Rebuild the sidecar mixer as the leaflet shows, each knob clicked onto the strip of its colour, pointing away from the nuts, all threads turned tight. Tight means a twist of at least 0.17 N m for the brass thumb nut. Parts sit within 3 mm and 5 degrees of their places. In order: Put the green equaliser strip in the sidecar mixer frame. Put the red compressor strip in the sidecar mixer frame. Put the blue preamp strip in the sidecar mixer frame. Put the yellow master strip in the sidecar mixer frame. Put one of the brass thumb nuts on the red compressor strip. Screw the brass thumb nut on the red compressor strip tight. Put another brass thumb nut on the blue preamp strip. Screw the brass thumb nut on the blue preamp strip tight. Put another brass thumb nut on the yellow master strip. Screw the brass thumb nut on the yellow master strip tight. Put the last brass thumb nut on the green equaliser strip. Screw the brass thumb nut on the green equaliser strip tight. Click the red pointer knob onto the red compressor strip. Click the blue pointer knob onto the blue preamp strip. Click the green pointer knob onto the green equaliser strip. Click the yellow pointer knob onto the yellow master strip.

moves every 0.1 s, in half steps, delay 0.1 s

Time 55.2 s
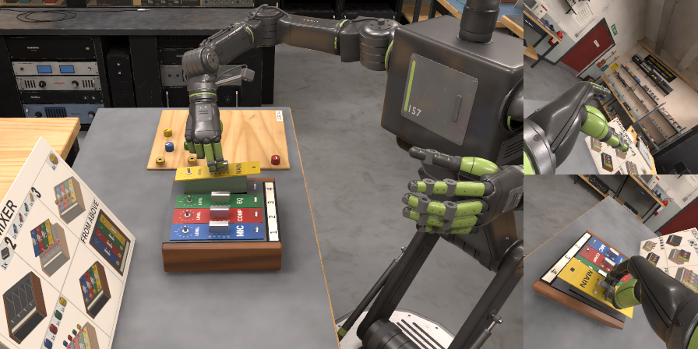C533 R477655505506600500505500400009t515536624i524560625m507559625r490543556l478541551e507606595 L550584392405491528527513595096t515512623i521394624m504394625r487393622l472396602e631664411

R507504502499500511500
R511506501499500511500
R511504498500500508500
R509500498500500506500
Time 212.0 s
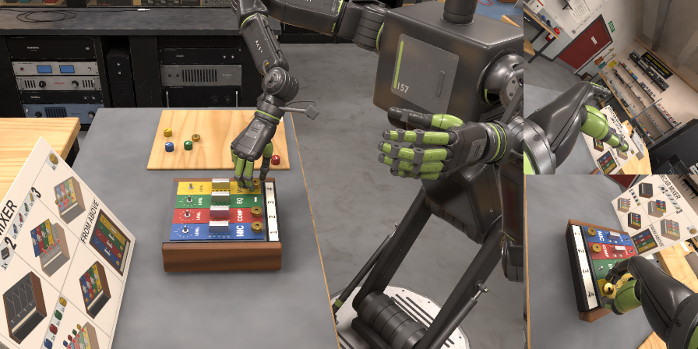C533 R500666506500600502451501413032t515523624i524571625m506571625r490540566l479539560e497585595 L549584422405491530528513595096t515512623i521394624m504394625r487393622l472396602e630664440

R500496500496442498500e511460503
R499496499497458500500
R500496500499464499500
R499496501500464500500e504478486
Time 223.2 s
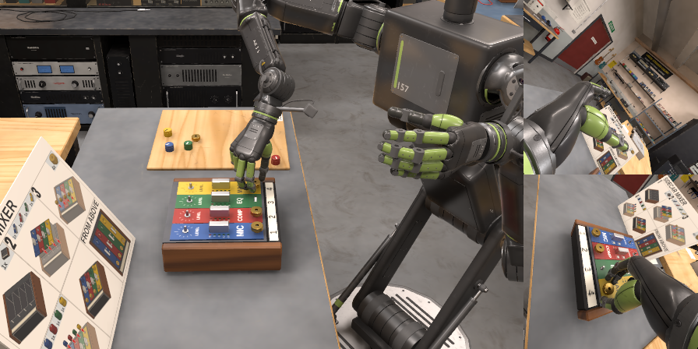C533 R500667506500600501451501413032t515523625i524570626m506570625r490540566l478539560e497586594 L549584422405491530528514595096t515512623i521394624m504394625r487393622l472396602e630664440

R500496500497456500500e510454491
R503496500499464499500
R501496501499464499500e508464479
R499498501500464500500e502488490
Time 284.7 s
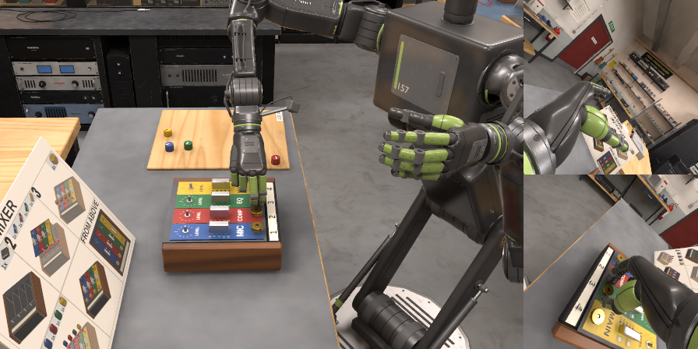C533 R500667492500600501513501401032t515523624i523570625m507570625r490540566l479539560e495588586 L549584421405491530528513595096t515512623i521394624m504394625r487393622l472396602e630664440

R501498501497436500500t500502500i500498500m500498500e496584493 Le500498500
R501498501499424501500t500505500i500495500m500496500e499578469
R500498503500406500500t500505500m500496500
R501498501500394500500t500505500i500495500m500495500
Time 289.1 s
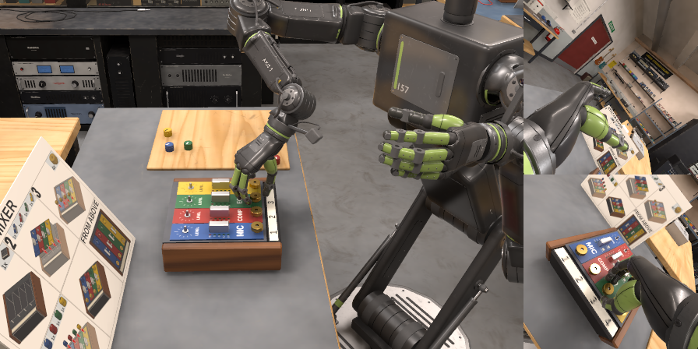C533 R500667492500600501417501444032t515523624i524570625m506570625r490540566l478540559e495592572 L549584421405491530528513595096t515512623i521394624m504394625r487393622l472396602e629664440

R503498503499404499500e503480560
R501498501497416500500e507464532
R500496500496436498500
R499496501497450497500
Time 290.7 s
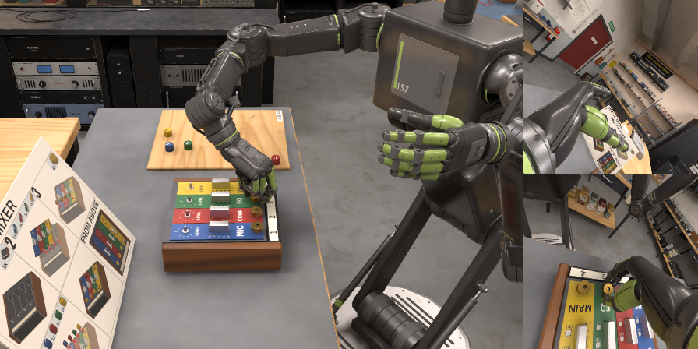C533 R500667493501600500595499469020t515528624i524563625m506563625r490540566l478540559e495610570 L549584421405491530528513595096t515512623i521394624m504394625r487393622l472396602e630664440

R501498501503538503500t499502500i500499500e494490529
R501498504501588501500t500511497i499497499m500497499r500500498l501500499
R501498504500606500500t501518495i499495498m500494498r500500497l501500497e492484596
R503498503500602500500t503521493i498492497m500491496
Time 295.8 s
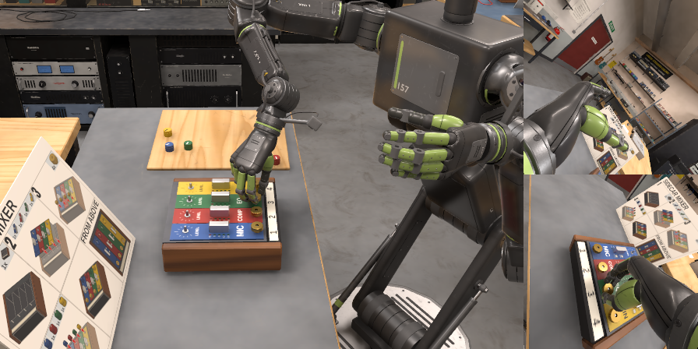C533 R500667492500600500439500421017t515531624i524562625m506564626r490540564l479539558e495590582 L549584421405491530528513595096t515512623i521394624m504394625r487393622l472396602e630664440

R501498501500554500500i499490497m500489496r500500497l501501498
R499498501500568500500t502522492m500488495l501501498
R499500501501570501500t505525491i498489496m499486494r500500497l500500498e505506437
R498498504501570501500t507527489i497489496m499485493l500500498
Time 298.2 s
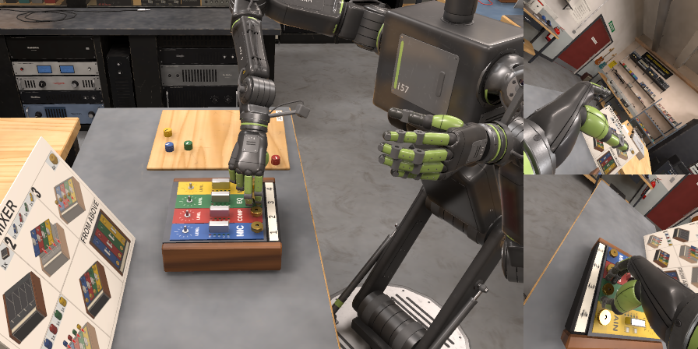C533 R500667493500600501486501401033t515523624i524571625m506571626r490540565l479539559e496585585 L549584421405491530528513595096t515512623i521394624m504394625r487393622l472396602e630664440

R501498501
hold
hold
hold
hold
R503498500
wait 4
R500498503t500505500i500496500m500494499
hold
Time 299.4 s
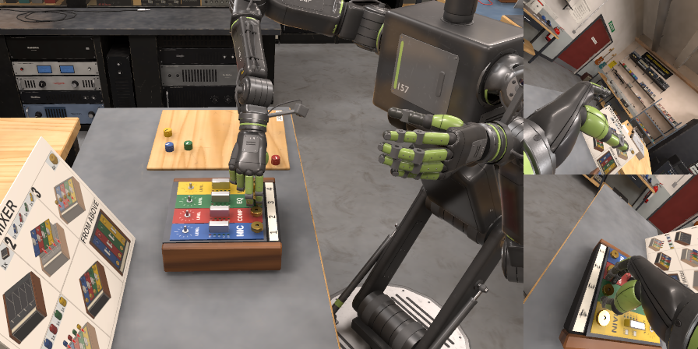C533 R500667492500600500488500401033t515523624i524571625m506571626r490540566l479539559e496586585 L549584421405491530528513595096t515512623i521394624m504394625r487393622l472396602e629664440

Rt500505500i500496500m500494500
Rt500504500i500495500m500495500
Rt500504500m500495500
Rt500499500i500495500m500497500
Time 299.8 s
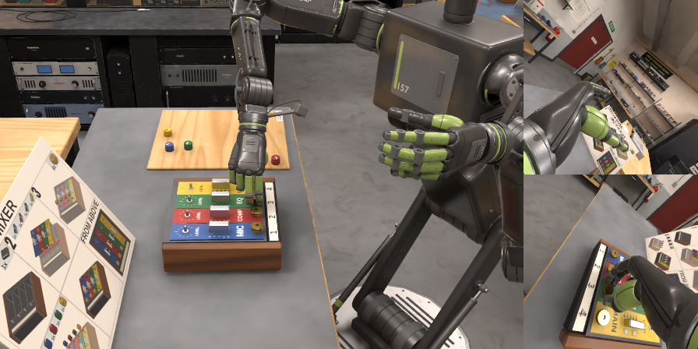C533 R500667492500600500488500401022t515528624i524566625m506565626r490540566l479539559e496586585 L549584421405491530528513595096t515512623i521394624m504394625r487393622l472396602e629664440

Rt500499500i500495500m500500499
Ri500495500m500500499
Rt501512497i499496498m500494497r500500499l500500499
Rt502520494i498493497m500490497r500500497l501500497
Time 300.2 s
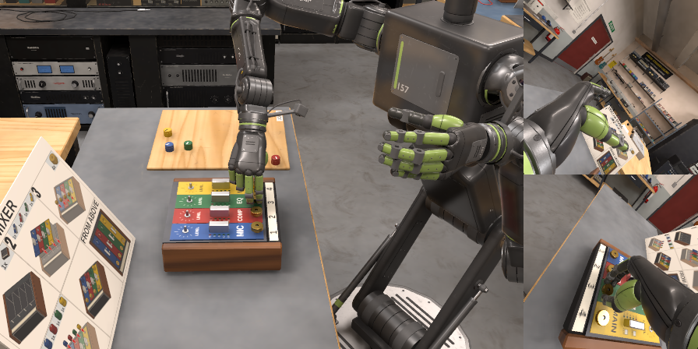C533 R500667492500600500488500401020t515527625i524561626m506564625r490540566l479539559e496586585 L549584421405491530528513595096t515512623i521394624m504394625r487393622l472396602e629664440

R503500503500504500500
R503498503500526500500t501520494i499491497m499490497r500500497l501501497e495528507
R503498503501552501500m499490496r500500497l501500498
R500498503501566501500t503520494i499490497m499488495l500500498
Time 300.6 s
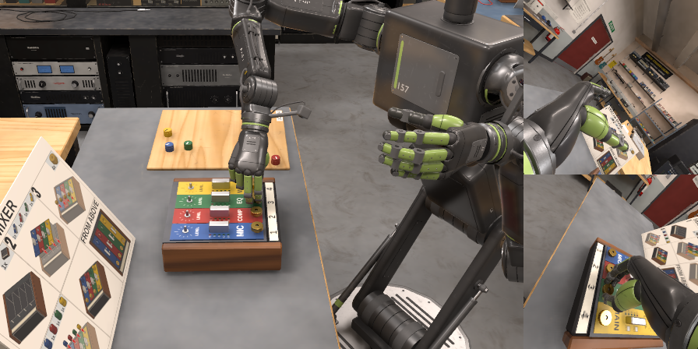C533 R500667493500600500474501403016t513531624i524561625m506563626r490540562l479540556e495588586 L549584421405491530528513595096t515512623i521394624m504394625r487393622l472396602e630664440

R499498501500570500500t506522492i498489496m500486494r500500497l500500498
R497498503500570500500t508525491m500484493l500500498
R496498504501570501500t507526490m499483492r500501497l500501498e500508449
R496498504501570501500m498482492l500501498
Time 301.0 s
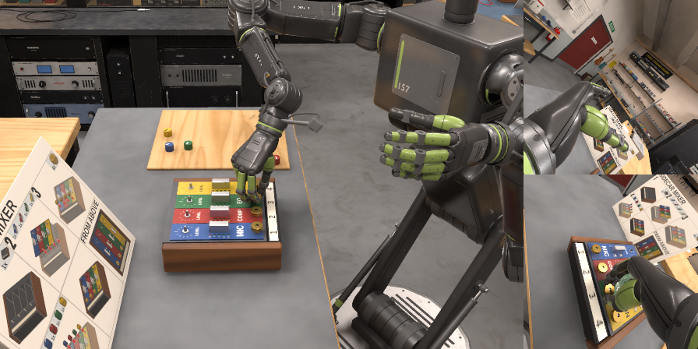C533 R501667492501600500430501428015t512531624i524558624m507565626r490540559l479540553e494593582 L550584421405490530528513595096t515512623i521394624m504394625r487393622l472396602e630664440

R497498506501568501500t509526490
R497498506501544501500t510526490r499501498l500501499
R497498506501518501500
hold
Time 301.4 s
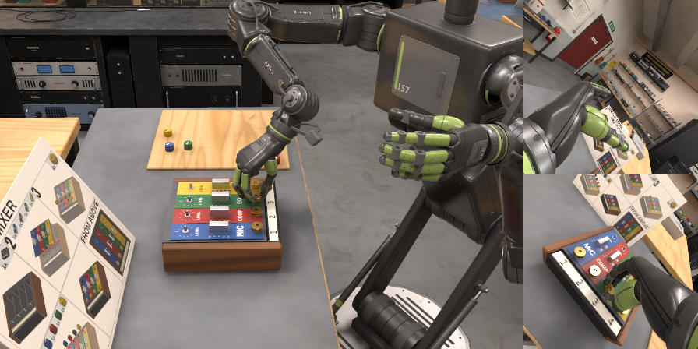C533 R501667492500600500408500460014t514532624i524558624m504564626r490542556l478541551e495595571 L550584421405490530528513595096t515512623i521394624m504394625r487393622l472396602e629664440

R497498508r500502499
Rt505521493i498493498m501485494r500501500
R497498506501494499500t502508498i499497499m501494498
R497498506501482499500t500499500i500501500m500501500r500499500
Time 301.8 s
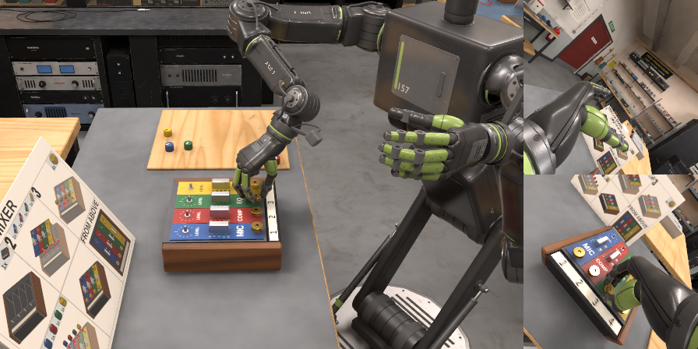C533 R501667492500600500408500460014t514532624i525558625m505564626r490543556l478542551e495595571 L549584421405491530528513595096t515512623i521394624m504394625r487393622l472396602e629664440

R498498507500456500500t500497500i500503500m499503500e498488537
R500498506500430500500t500496500i500505500m499505500
R500498506499416499500t500493500i499510500m500508499r500498503l500499503
R501500504499414499500t500493500i499511500m501504499r500499506e503484554
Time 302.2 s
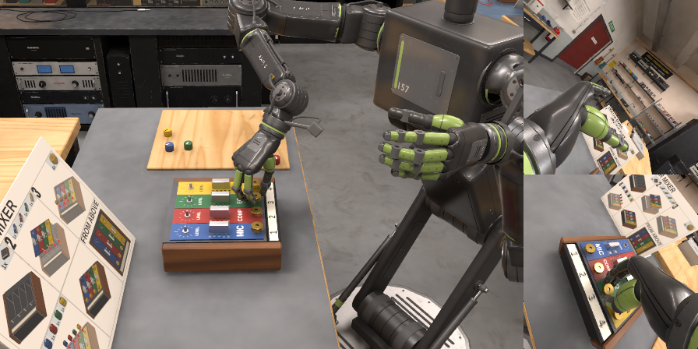C533 R500667493500600501436501423026t514526624i525564625m504569626r490541557l478541552e494593582 L549584421405491530528513595096t515512623i521394624m504394625r487393622l472396602e630664440

R501498501499422499500t501496500r500499505l501497504
R503496500499432499500i499502500m502500500l501499504e506466513
R503496500497438500500t500501500m501500500r500500502l501499504
R500496500497444500500t500501500r500500502
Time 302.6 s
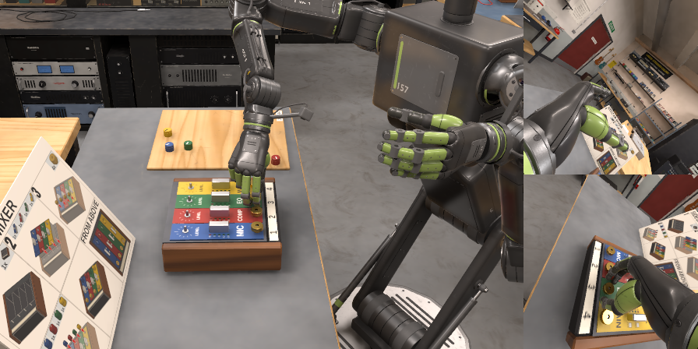C533 R500667493500600502479502402034t515522624i524572625m506571625r490540562l479539556e495588586 L549584421405491530528513595096t515512623i521394624m504394625r487393622l472396602e629664440

R500496500497448500500i500499501r500500502l500500502
R500496500497450500500r500500502e492550510
R501498501499452499500r500500502l500500501
R501500504500458500500r500500502
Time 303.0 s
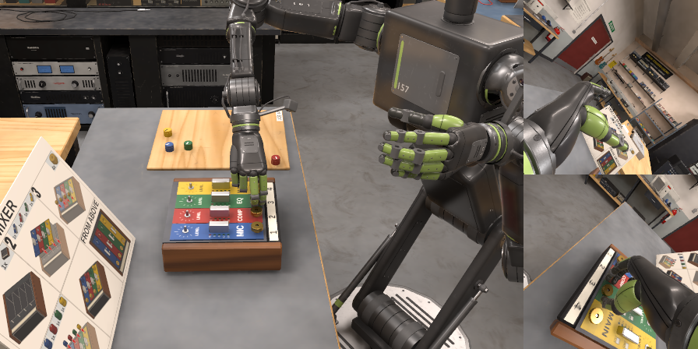C533 R500667492500600500517500402033t515523624i524571626m506571625r490540565l479539559e495591587 L549584421405491530528513595096t515512623i521394624m504394625r487393622l472396602e630664440

R503498503499470501500
hold
hold
hold
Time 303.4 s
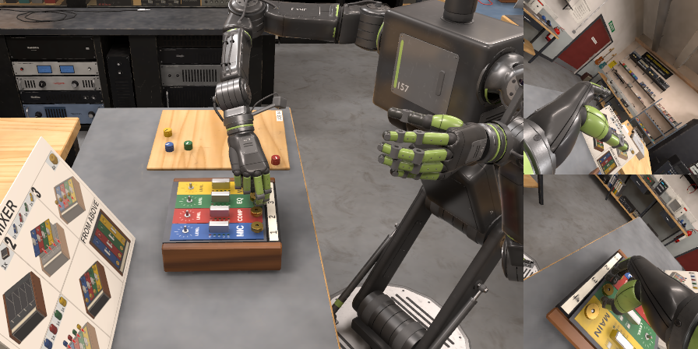C533 R500667493500600500534500406033t515523624i524570626m506571625r490540566l479539559e494597587 L549584421405491530528513595096t515512623i521394624m504394625r487393622l472396602e630664440

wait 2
R499500501t500504500i500494500m500496500
hold
Rt500504500i500494499m500495500
Rt500504500i500494499m500495500
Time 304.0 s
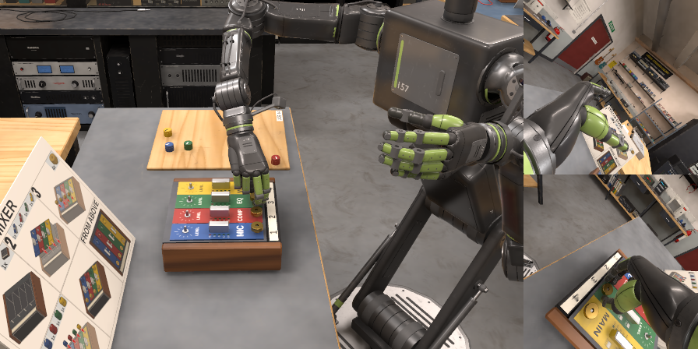C533 R500667492500600500534500406027t515526624i524566626m506569625r490540566l479539559e494597587 L549584421405491530528513595096t515512623i521394624m504394625r487393622l472396602e630664440

Ri500495500m500495500
Rt500503500i500501500m500495500
Rt500499500m500495500
Rt500504499i499496499m500498499
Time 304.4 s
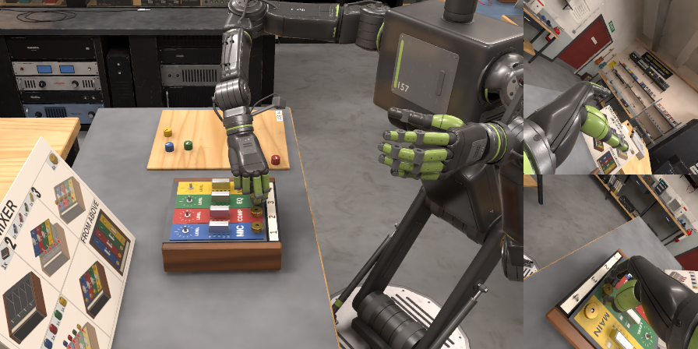C533 R500667492500600500534500406020t515528624i524563626m506563625r490540566l479539559e494597587 L549584421405491530528513595096t515512623i521394624m504394625r487393622l472396602e630664440

Rt501515496i499490498m500494497r500500498l500501498
Rt501517496r500500497l501500497
R503498503500504500500t502518494i499490497m500492496l501500497
R501498501500524500500t502519494r500500497l501501498
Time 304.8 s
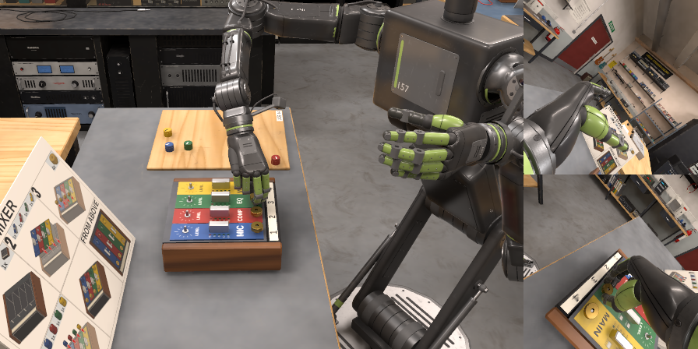C533 R500667492500600500534500406017t515530624i524561625m506562625r490540564l479539558e494597587 L549584421405491530528513595096t515512623i521394624m504394625r487393622l472396602e630664440

R501498501501546501500r500500497l501500498e504452499
R503498503500554500500l500500498
R501498501500552500500t505518494m499490496r500500497l500500498e504466496
R501498501501552499500t508522492i497489496m499487495l500500498e500502500
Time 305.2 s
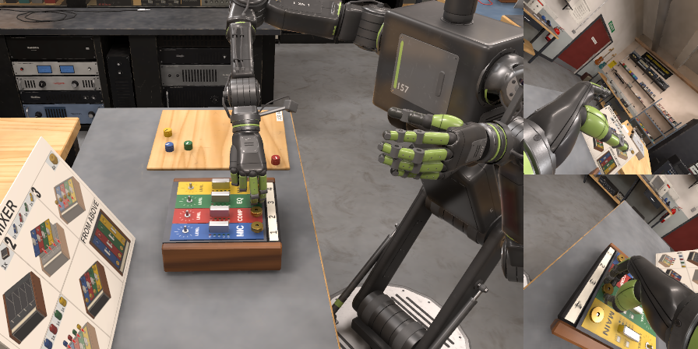C533 R500667493500600500507500400016t511531624i525561625m507564625r490540561l479540555e495590587 L549584421405491530528513595096t515512623i521394624m504394625r487393622l472396602e629664440

R501498501501560499500t510525491i497488496m499486494r500501497l500501498e495536510
R499498501501568501500t509526490i497488495m499485493l500501498
R497496500500570503500
R499496501499568501500t510525490r499501498l500501499
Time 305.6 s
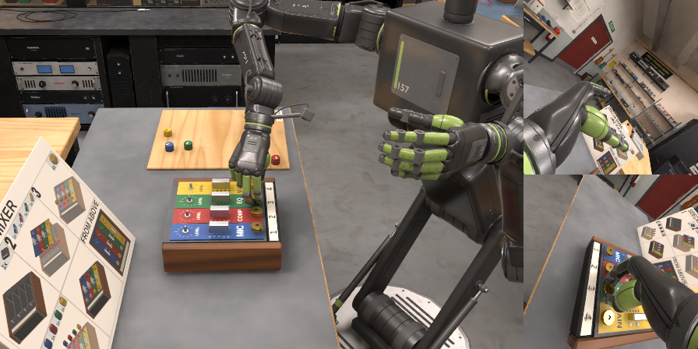C533 R500667493501600501464501407015t511531623i525560625m507564625r490541558l479540552e495594587 L549584421405491530528513595096t515512623i521394624m504394625r487393622l472396602e629664440

R499496501499546501500
R494496503
Rt500522492i498492498m499481492r500502499
Rt495516494i498492498m499485494
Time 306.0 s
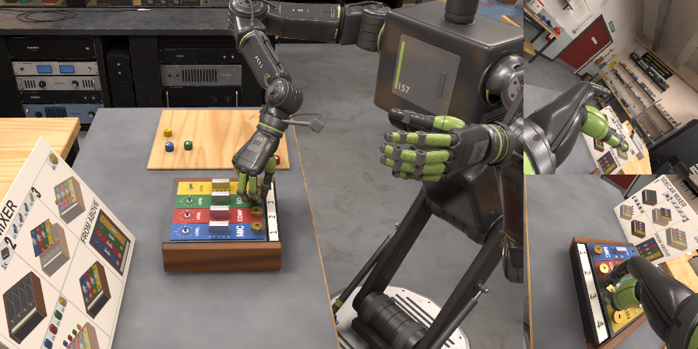C533 R501667491500600499436500423003t524541621i523554623m506563625r490542556l478541551e494597582 L550585421405490530528513595096t515512623i521394624m504394625r487393622l472396602e630664440

Rt495508497
Rt494501499i500497498m499492496r500499502l500500501
Rt492487504i501507500m500502499r500497504l500500503
Rt490476506i501513501m500509500r500498508l500499505
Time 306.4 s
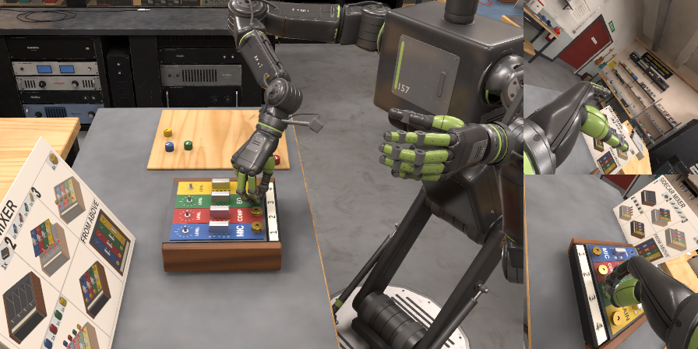C533 R501666491500600499436499423000t525548618i523555624m506561625r490543556l478542551e494596582 L549584421405491530528513595096t515512623i521394624m504394625r487393622l472396602e629664440

Rt489473506i501514501m501510500r500499505
R498502513t487471505i500510501
Rt487477502r500500502l500500502
Rt496493500
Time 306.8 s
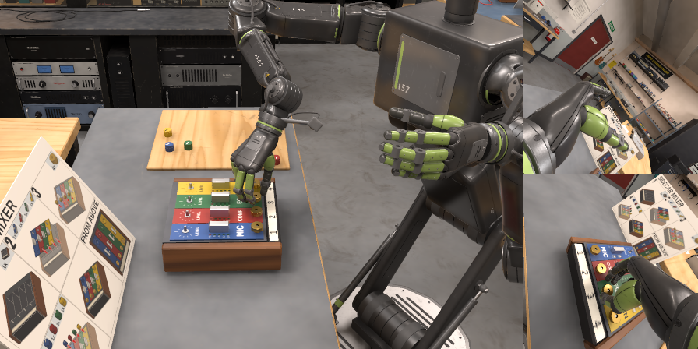C533 R500666492500600500435500424031t517524624i524570625m507571625r490540563l478541556e494596583 L549584421405491530528514595096t515512623i521394624m504394625r487393622l472396602e629664440

Rt501503500r500500502
Rt503507500r500500502
R503496500l501499501
R503494503t502503500
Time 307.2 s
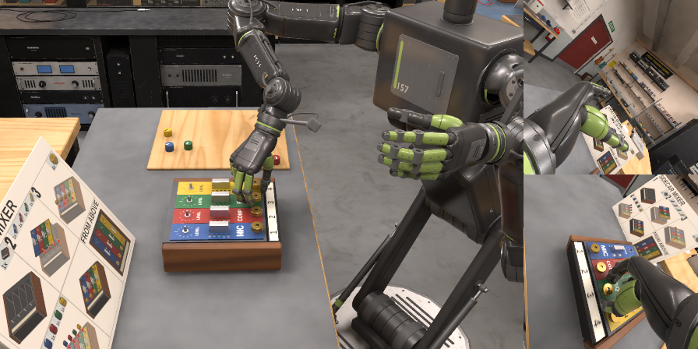C533 R500667492500600500436500423036t514520624i523571625m507572625r490540566l478541558e494596583 L549584421405491530528513595096t515512623i521394624m504394625r487393622l472396602e629664440

R501488504t501501500
R500468508499496501500l500499501
R502446517497488503500t500499500i500501500m500501500
R503448545492468510500
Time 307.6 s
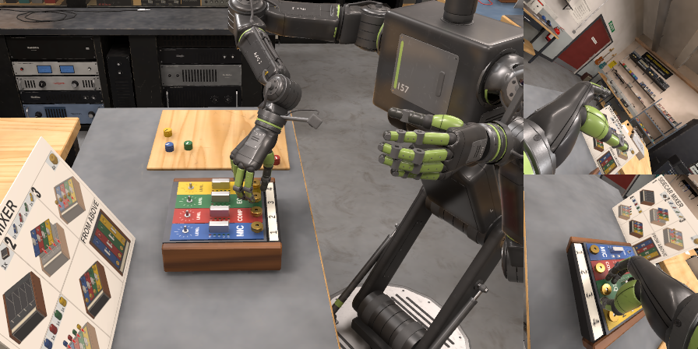C533 R500663493499600500437499423034t515522624i523571625m507572625r490540566l479539559e494595584 L549584421405491530528513595096t515512623i521394624m504394625r487393622l472396602e630664440

R503462578489448515500
R505478592491440514500e537492634
R508488590497440511500e544482611
R510494583502444509500
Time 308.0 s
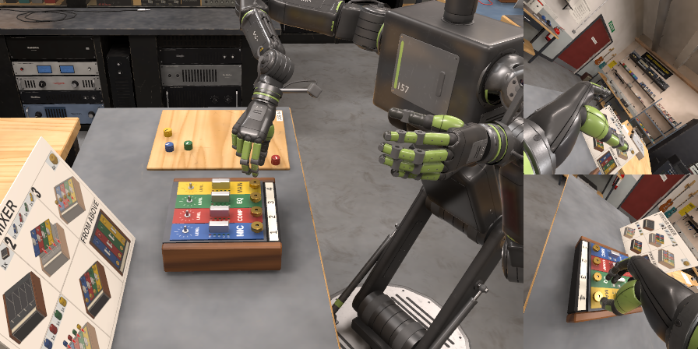C533 R500655507492599493466490406036t515521624i523572625m507572625r490540566l478539560e499592607 L549584421405491530528513595096t515512623i521394624m504394625r487393622l472396602e630664440

R510498577505448506500
R510498574507450505500
R512500578508448506500e542534564
R515504586510444505500e542542559
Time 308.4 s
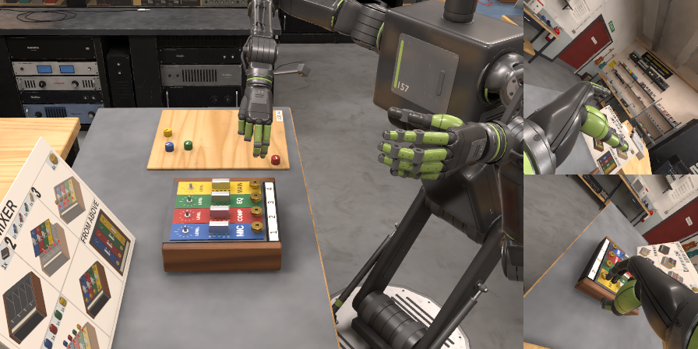C533 R502654524489599492506492400036t515521624i523572625m507572625r490540566l478539560e509591626 L549584421405491530528513595096t515512623i521394624m504394625r487393622l472396602e630664440

R518510594511440503500e543530550
R520516600514438498500
R523528600515438492500
R522548593514442485500
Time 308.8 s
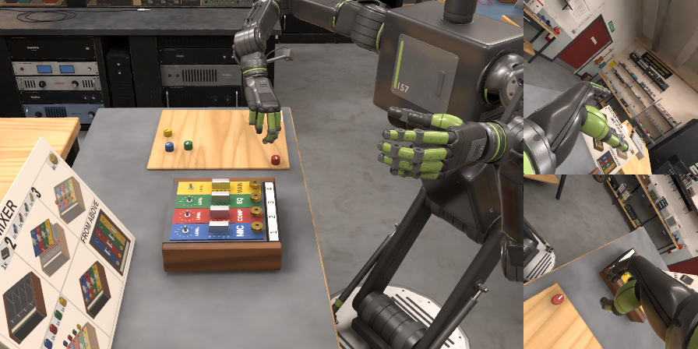C533 R506657547490599495553501415036t515521624i523572625m507572625r490540566l478539560e520600639 L549584422405491530528514595096t515512623i521394624m504394625r487393622l472396602e629664440

R519562575511454485500
R512564546506472489500
R507552523505486493500
R504526507
